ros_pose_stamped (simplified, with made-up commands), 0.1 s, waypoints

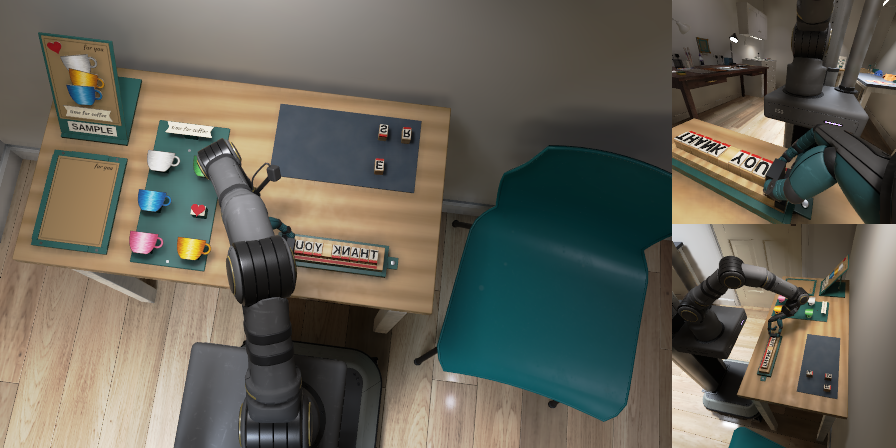R 379 40 850, 0 -64 -77, -100 0 0, 13, tips 13 21 105, 12 56 107, 6 36 62. Base. Camera 122 -77 2068, 25 2 -97, 13 -99 1
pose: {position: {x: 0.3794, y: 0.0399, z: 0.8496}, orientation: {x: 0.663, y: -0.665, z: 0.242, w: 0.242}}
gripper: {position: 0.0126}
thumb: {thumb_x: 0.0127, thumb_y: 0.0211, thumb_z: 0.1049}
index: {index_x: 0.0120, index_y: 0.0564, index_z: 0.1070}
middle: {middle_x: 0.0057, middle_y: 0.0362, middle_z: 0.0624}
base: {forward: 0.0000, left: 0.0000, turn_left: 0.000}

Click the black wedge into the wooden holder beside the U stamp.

pose: {position: {x: 0.3795, y: 0.0396, z: 0.8522}, orientation: {x: 0.661, y: -0.670, z: 0.240, w: 0.238}}
gripper: {position: 0.0000}
thumb: {thumb_x: 0.0137, thumb_y: 0.0311, thumb_z: 0.1019}
index: {index_x: 0.0130, index_y: 0.0414, index_z: 0.1020}
middle: {middle_x: 0.0057, middle_y: 0.0362, middle_z: 0.0614}
base: {forward: 0.0000, left: -0.0001, turn_left: 0.000}
